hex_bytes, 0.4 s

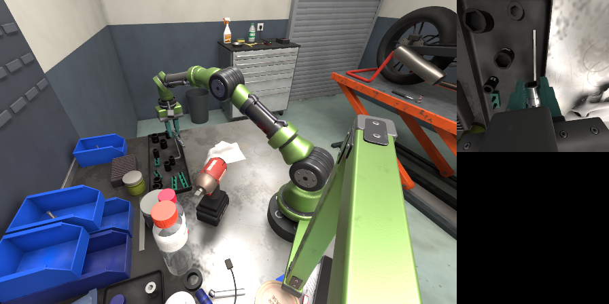R -237 467 733, 0 100 1, 86 0 51, 22. Camera 1459, 0 62 79, 100 0 0

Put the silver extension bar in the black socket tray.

7FF6D88067FA7EF796FF5
